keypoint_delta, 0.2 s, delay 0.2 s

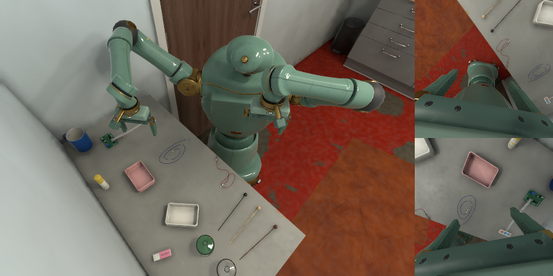R -259 673 507, 0 100 0, -99 0 15, 110. L 188 592 456, 0 100 0, -99 0 15, 110. Camera 876, 0 82 57, 100 0 0

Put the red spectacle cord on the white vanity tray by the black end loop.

R499500500 L490509501557499492443499510
